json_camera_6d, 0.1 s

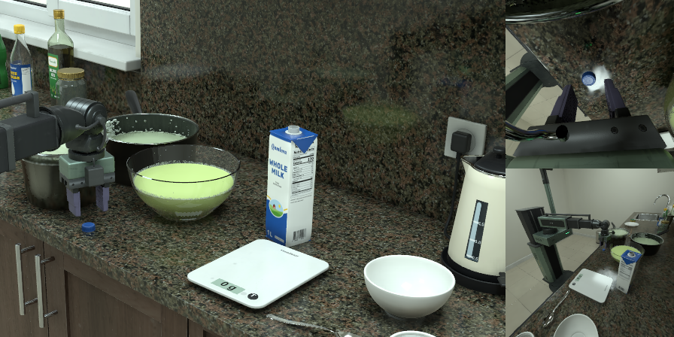R -327 74 1633, -3 94 34, 84 -16 51, 46. Camera 689, 3 -94 -34
{"arm": {"position": [-0.327, 0.074, 1.633], "rotation": [-0.534, -0.304, 0.789, 0.845, -0.156, 0.512], "gripper": 0.046}}

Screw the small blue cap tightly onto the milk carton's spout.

{"arm": {"position": [-0.327, 0.083, 1.636], "rotation": [-0.534, -0.304, 0.789, 0.845, -0.156, 0.512], "gripper": 0.046}}
